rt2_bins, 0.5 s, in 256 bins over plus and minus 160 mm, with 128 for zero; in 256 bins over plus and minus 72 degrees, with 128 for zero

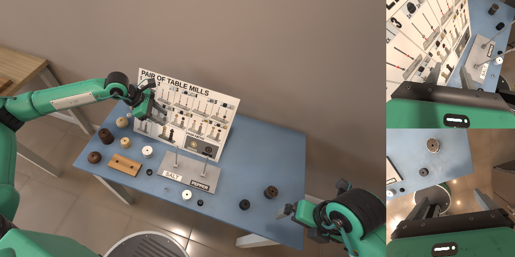R 447 -365 215, 0 0 -100, 0 -100 0, 110. L 606 180 175, 27 -58 -77, -91 -42 0, 46. Base. Camera 242 -109 806, 50 21 -84, 45 -89 4

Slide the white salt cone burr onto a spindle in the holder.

0 128 128 128 128 128 128 0 130 182 145 128 128 151 148 128 128 128
